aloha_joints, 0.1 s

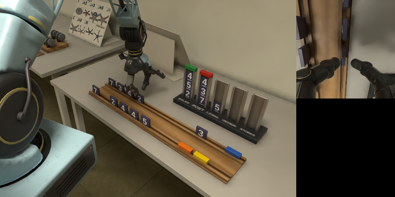R joints -8 46 -2 107 -2 21 28, 722 63 88, 11 -3 -99, 94 -32 11, 22, tips 0 -24 176, 30 123 158, 0 22 178, -30 124 157. Torso joints 547. Camera -118 -383 678, 74 36 -56, 43 -90 0
[-0.148, 0.799, -0.043, 1.872, -0.043, 0.366, 0.484, 0.14, 0.000, -0.024, 0.176, 0.030, 0.123, 0.158, 0.000, 0.022, 0.178, -0.030, 0.124, 0.157, 0.547]

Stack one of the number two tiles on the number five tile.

[-0.150, 0.826, -0.044, 1.869, -0.041, 0.342, 0.486, 0.08, 0.000, -0.018, 0.174, 0.030, 0.123, 0.157, 0.000, 0.013, 0.175, -0.030, 0.122, 0.159, 0.546]
